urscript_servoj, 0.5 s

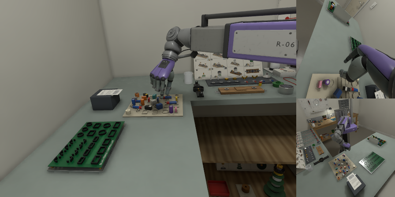R joints 32 92 112 36 -96 -105, 589 -210 114, 9 -5 -99, 28 96 -2, 10, tips 15 27 122, 15 68 123, 6 36 87, -9 31 78, -18 32 71. Torso joints 649. Base. Camera 380 432 376, 37 -85 -38, -93 -36 -10
servoj([0.5524, 1.6037, 0.112, 0.6281, -1.6747, -1.8357])
rq_move(227)
set_thumb([0.015, 0.027, 0.122])
set_index([0.015, 0.068, 0.123])
set_middle([0.006, 0.036, 0.087])
set_ring([-0.009, 0.031, 0.078])
set_little([-0.018, 0.032, 0.071])
set_torso([0.649])
set_base([0.000, 0.000, 0.0000])

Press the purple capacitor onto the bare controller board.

servoj([0.5985, 1.5079, 0.177, 0.5532, -1.8434, -2.0760])
set_index([0.014, 0.068, 0.123])
set_little([-0.018, 0.033, 0.070])
